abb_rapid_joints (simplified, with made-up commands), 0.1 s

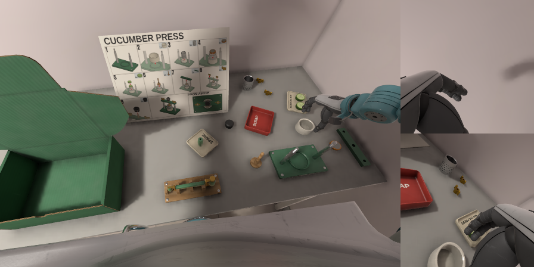R joints 90 85 -116 108 47 -31 50, 439 -449 66, 0 0 -100, 100 -2 0, 73, tips 15 3 124, 21 91 125, 4 90 125. L joints 111 12 -45 78 47 -94 35, 580 61 601, 42 -11 -90, -87 22 -44, 96, tips 15 12 123, 21 -106 124, 4 -106 125. Torso joints 340. Base. Camera 125 -8 560, 52 -6 -85, -12 -99 0
T_ROB_R: MoveAbsJ [90.1,85.5,-115.5,107.8,46.7,-30.5,50.2], v10, fine, tool0;
T_ROB_R: g_MoveTo 72.8;
T_ROB_R: Set_thumb [15.1,2.7,124.4];
T_ROB_R: Set_index [21.1,90.6,125.2];
T_ROB_R: Set_middle [4.1,90.5,125.3];
T_ROB_L: MoveAbsJ [110.9,12.2,-44.8,77.9,46.8,-94.3,34.9], v10, fine, tool0;
T_ROB_L: g_MoveTo 96.0;
T_ROB_L: Set_thumb [15.2,12.0,123.1];
T_ROB_L: Set_index [21.2,-105.6,124.2];
T_ROB_L: Set_middle [4.1,-106.2,125.3];
Set_torso [339.6];
Set_base [0.0,0.0,0.0];

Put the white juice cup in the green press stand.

T_ROB_R: MoveAbsJ [87.3,83.6,-115.9,106.2,41.4,-28.8,56.4], v150, fine, tool0;
T_ROB_R: g_MoveTo 72.9;
T_ROB_R: Set_thumb [15.3,3.2,124.1];
T_ROB_R: Set_index [21.1,90.8,125.2];
T_ROB_R: Set_middle [4.1,90.7,125.3];
Set_base [0.0,-0.2,0.0];
